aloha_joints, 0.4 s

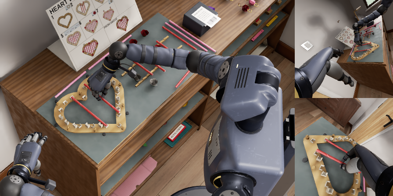R joints 23 42 -15 86 70 -72 -45, 543 -319 47, 0 0 -100, 62 78 0, 0, tips 15 39 124, 16 56 125, 7 45 64, -10 41 57, -22 41 52. L joints 71 18 -46 45 108 -81 -70, 661 70 247, -3 -40 -91, -5 91 -40, 96, tips 15 12 123, 21 -106 124, 4 -106 125, -13 -107 122, -28 -104 102. Torso joints 710. Camera 296 711 1621, 3 -56 -83, -99 -14 5
[1.236, 0.313, -0.807, 0.779, 1.884, -1.422, -1.220, 1.00, 0.015, 0.012, 0.123, 0.021, -0.106, 0.124, 0.004, -0.106, 0.125, -0.013, -0.107, 0.122, -0.028, -0.104, 0.102, 0.393, 0.731, -0.263, 1.497, 1.229, -1.260, -0.787, 0.00, 0.015, 0.039, 0.124, 0.016, 0.056, 0.125, 0.007, 0.045, 0.064, -0.010, 0.041, 0.057, -0.022, 0.041, 0.052, 0.710]

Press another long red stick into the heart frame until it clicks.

[1.235, 0.313, -0.807, 0.780, 1.884, -1.422, -1.220, 1.00, 0.015, 0.012, 0.123, 0.021, -0.106, 0.124, 0.004, -0.106, 0.125, -0.013, -0.107, 0.122, -0.028, -0.104, 0.102, 0.391, 0.730, -0.265, 1.495, 1.229, -1.255, -0.799, 0.00, 0.018, 0.064, 0.113, 0.021, 0.032, 0.114, 0.007, 0.044, 0.063, -0.010, 0.042, 0.056, -0.022, 0.042, 0.051, 0.709]
